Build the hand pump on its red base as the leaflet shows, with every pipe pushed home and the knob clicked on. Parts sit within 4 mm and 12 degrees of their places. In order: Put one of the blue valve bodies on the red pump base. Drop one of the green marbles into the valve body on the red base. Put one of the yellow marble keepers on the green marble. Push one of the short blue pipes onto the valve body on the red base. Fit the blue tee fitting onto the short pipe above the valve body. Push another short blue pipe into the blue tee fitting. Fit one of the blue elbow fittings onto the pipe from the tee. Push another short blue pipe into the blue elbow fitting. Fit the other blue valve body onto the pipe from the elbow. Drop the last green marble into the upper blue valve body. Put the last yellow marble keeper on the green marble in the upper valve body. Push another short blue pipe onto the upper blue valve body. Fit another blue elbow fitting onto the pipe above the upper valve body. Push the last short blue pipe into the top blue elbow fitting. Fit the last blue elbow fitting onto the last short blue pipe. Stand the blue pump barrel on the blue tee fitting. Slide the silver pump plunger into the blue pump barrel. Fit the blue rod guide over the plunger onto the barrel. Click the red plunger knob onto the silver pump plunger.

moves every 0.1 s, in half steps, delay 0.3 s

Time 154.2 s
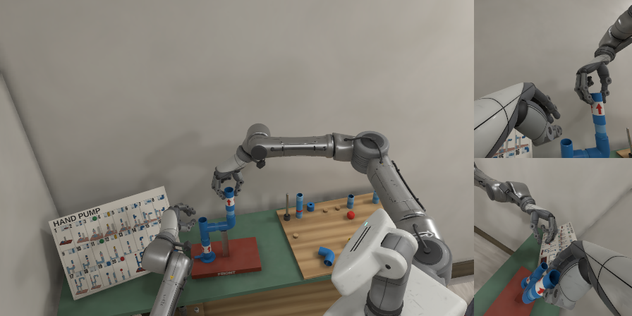C536 R478747534498600498401498490025t515527634i526569635m506569635r489547560e588696514 L446754515546559566528561426012t516463634i526436635m506435635r489456571e429761377

R500516498t501516496
R500516496t501516496
R500514496t501517496i498489497
R500510498t501520495i498488496m500494498
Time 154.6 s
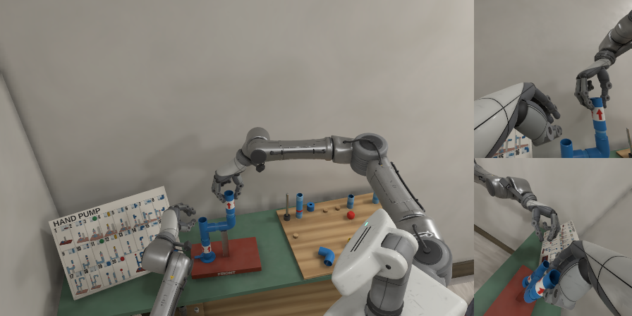C536 R477750534499600498401499490025t515527634i526569635m506569635r489547560e587698514 L446754515545559566528561426012t516463634i526436635m506435635r489456571e429761377

R500508498t501522494i498487496m500493497
Rt501523493i498486495
R500504498t501523493i498486495m500493497
R502502498t501523494
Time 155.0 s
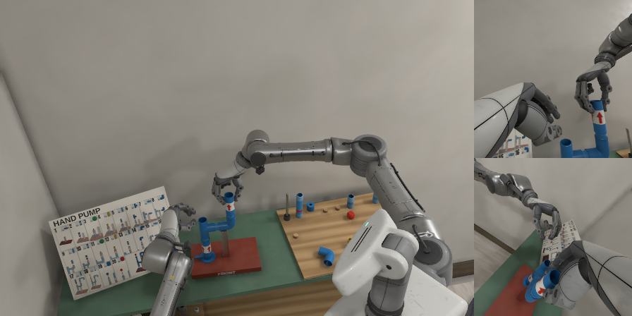C536 R477752534499600498401499490025t515527634i526569635m506568635r489547560e587699515 L447753514545559566528561426012t516463634i526436635m506435635r489456571e429761377

Rt501523494m500493498
Rt501523493
Rt501524493
Rt501524493
Rt501518495i498490497m500495498
Rt500506499i499497499m500498499
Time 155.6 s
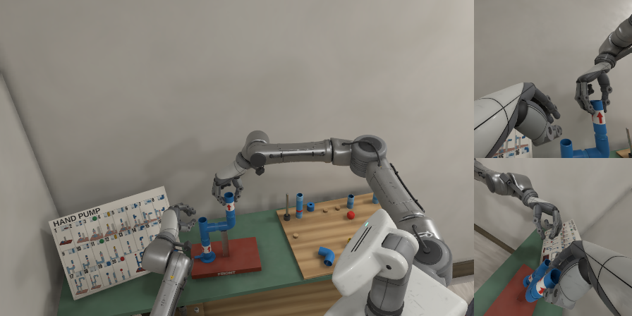C536 R477752534499600498401499490023t515528634i526568635m506567635r489547560e587699515 L447754515545559566528561426012t516463634i526436635m506435635r489456571e429761377

R500502498t500499500i500501500m500501500
hold
Ri500501500m500501500
Rt500500499i500501500m500501500
R502498498t500498500i500503500m500503500
Rt499495500i500508500m500510500r500499503
Rt499495500r500499506
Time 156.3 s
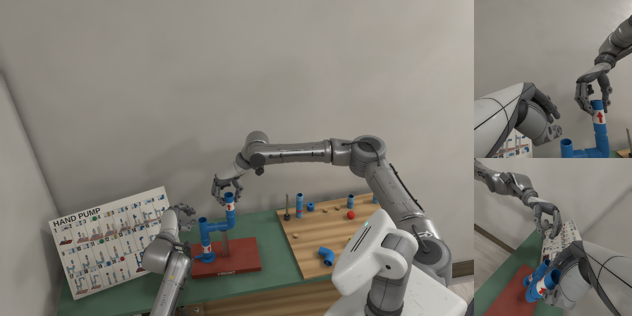C536 R477753534499600498401499490027t514525634i526569635m506568635r489547560e587699515 L446754515546559566528561426012t516463634i526436635m506435635r489456571e429761377

Rt500498500
R502494498t500501500i499502500r500499506
R502480498t500503500r500498505e488486498
R502464498r500498504e490478496
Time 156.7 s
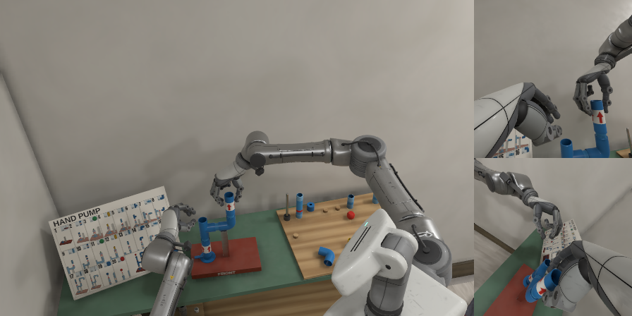C536 R477753534499600498401499490040t514521634i526576635m506577635r489546564e587699515 L446754515545559566528561426012t516463634i526436635m506435635r489456571e429761377

R504450498r500499503e492478496
R510448500500502498500t500502500
R536454509500504498500t501505500i500496500m500496500
R568468516500506500500
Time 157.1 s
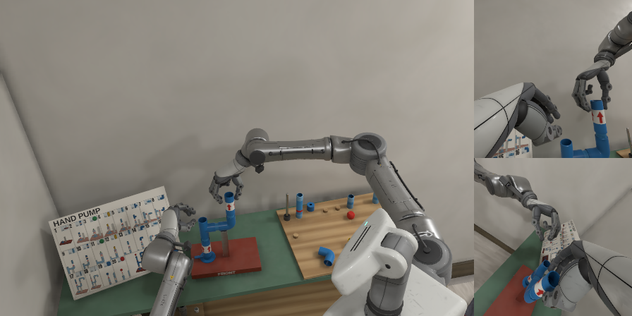C536 R477748534499600498401499490039t514523634i525578635m506578635r489544570e587695514 L446754515546559566528561426012t516463634i526436635m506435635r489456571e429761377

R593486523500508500500t501504500
R605504525498510500500t499500500i500501500m500501500
R607520527498512500500t500506499i500498500m500498500r500500499e590504496
R605526527500512500500t500500501i500500501m500500501r499500500e586502492
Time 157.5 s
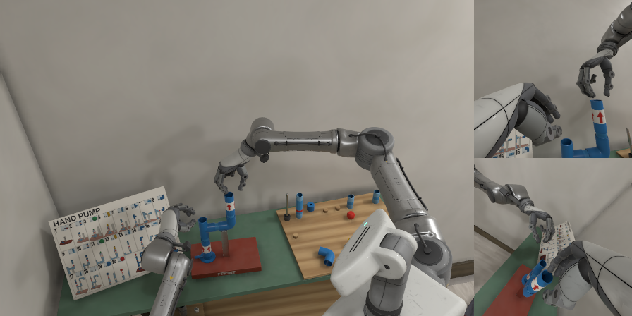C536 R484741536500600499400500492032t515527634i525575635m506576635r489544571e593692514 L446754515546559566528561426012t516463634i526436635m506435635r489456571e429761377

R603532525500514498500t500501500i500501500r499500500
R601534523500514498500t500509498i500496499m500496499r500500498
R601536523500514498500t500499500i500499500m500498500r501500500
R601536523500514500500
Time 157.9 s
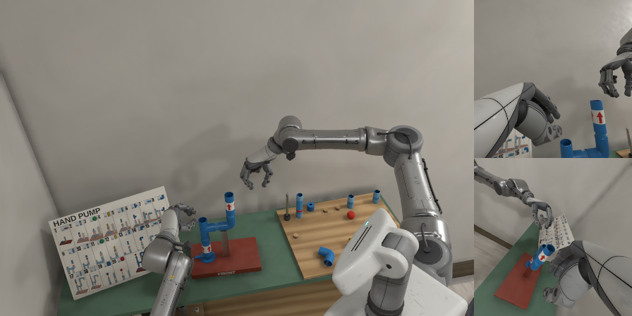C536 R509744543499600499400499502028t515530634i525574636m506574635r489544571e619692513 L447754515546559566528561426012t516463634i526436635m506435635r489456571e429761377

R599540523500516500500e565504478
R599540523500516498500
R597540523500516498500
R597542523500516500500
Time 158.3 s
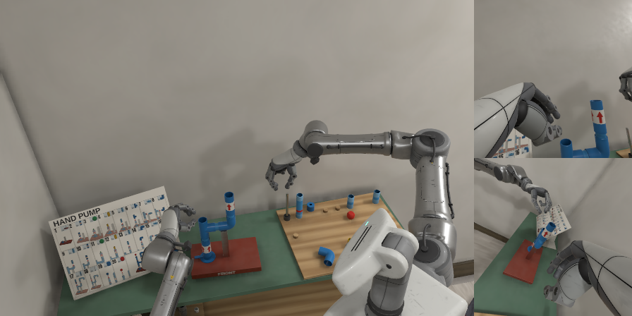C536 R530753549499600499401499512026t515530634i525573635m506573635r490544571e636694508 L447754515546559566528561426012t516463634i526436635m506435635r489456571e429761377

R597542523500516500500
R597544521500516498500
R595544521500516498500
R595546523502516498500
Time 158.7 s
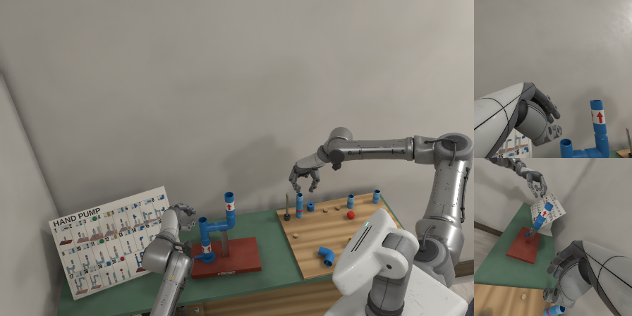C536 R551762554499600499403499524028t515529634i525573636m506573635r490544571e649694501 L447754515546559566528561426012t516463634i526436635m506435635r489456571e429761377

R595546523502516500500
R595548521500516500500e525498481
R593550521500516498500
R591550521502516498500
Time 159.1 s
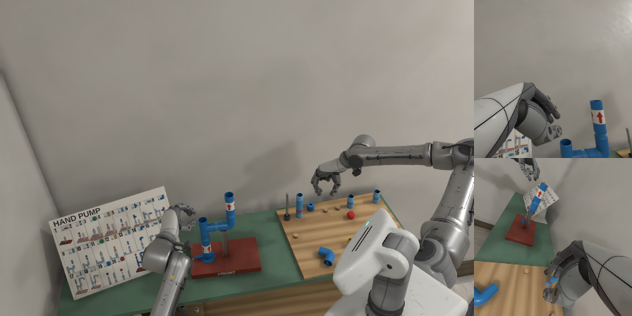C536 R571772560500600500406500535028t515529634i525573636m506573635r490544571e659695495 L447754515545559566528561426012t516463634i526436635m506435635r489456571e429761377

R591552521502514498500
R593552521500514500500
R591556521500514500500
R587560520502512498500
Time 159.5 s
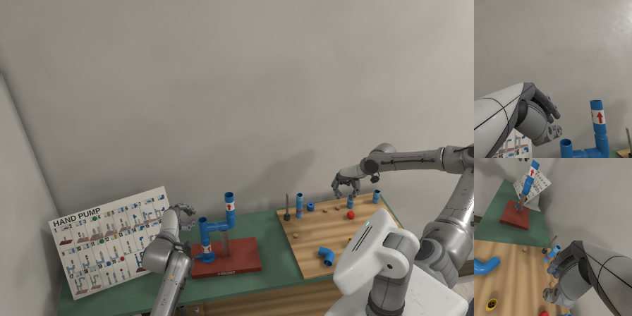C536 R589782564500600500411500545028t515529634i525573636m506573635r490544571e662695492 L447754515545560566528561426012t516463634i526436635m506435635r489456571e429761377

R584562518502512498500
R582566518500512498500
R572570516500510498500
R556570512500508500500e486546518
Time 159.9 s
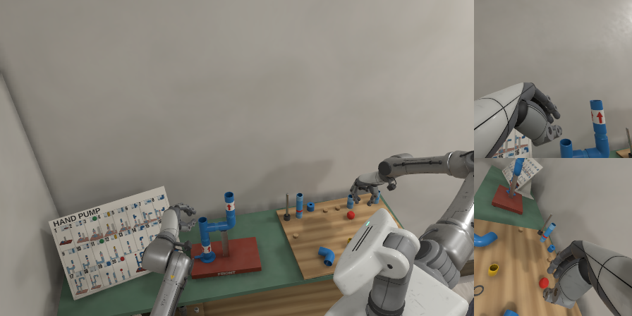C536 R610796570500600500416500554028t515529634i525573636m506573635r490544571e665699491 L447754515545560566528561426012t516463634i526436635m506435635r489456571e429761377

R534558505502506500500
R514540500
R504522496
R502506498
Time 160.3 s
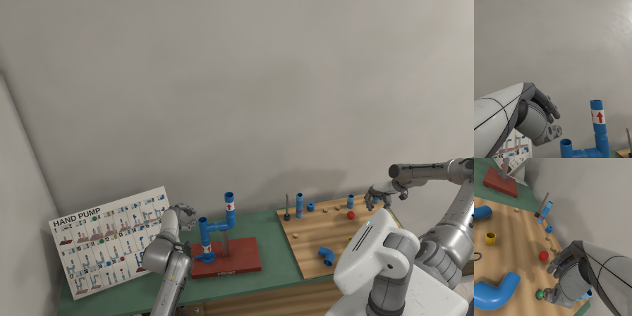C536 R624811573500600500420500560028t515529634i525573636m506573635r490544571e663708494 L447754515545560566528561426012t516463634i526436635m506435635r489456571e429762377

R500500498
hold
hold
hold
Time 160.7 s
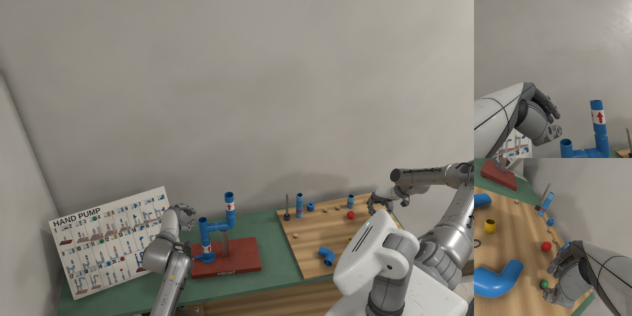C536 R625815574500600500420500560028t515529634i525573636m506573635r490544571e663710494 L447753515545559566528561426012t516463634i526436635m506435635r489456571e429761377

hold
hold
R498494498
hold
R498496498
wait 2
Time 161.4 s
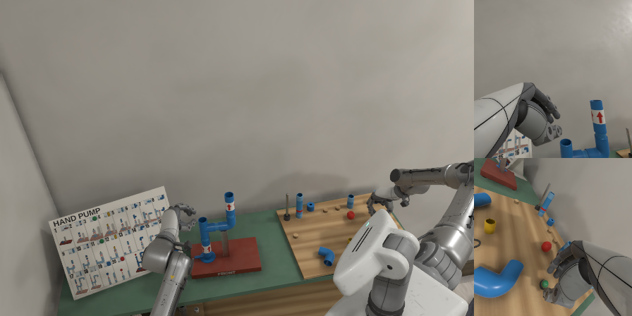C536 R625816574500600500420500560028t515529634i525573636m506573635r490544571e663710494 L447754515545560566528561426012t516463634i526436635m506435635r489456571e429761377

R496508498
R496520498
R496526496
R500524496500500500500
R500516498
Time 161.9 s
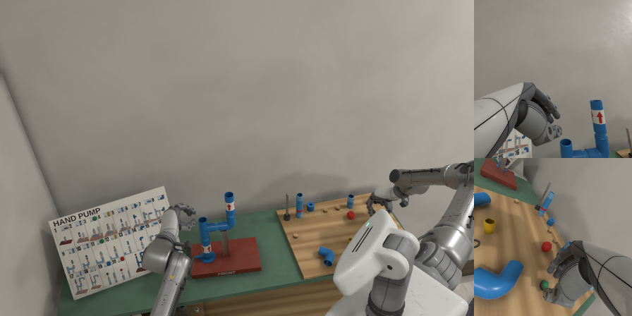C536 R624818574500600500420500560028t515529634i525573636m506573635r490544571e662712495 L447754515545559566528561426012t516463634i526436635m506435635r489456571e429761377

R498506498
hold
Rt500501500
hold
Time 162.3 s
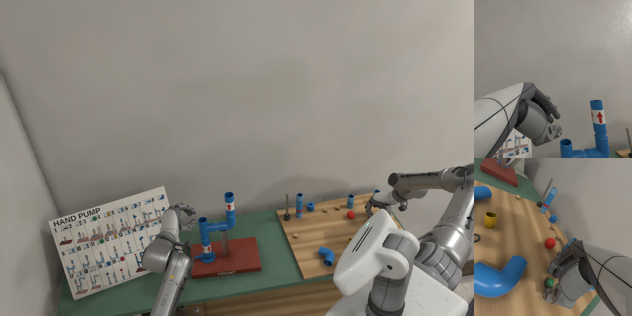C536 R624821574500600500420500560028t515528634i525573636m506573635r490544571e661715495 L447753515545559566528561426012t516463634i526436635m506435635r489456571e429761377

hold
Rt501504500i500496500m500496500
Rt501506500i500495500m500495500
Ri500494500m500495500
Rt501506500i500494500m500495500
Rt501507500i500494500m500495500
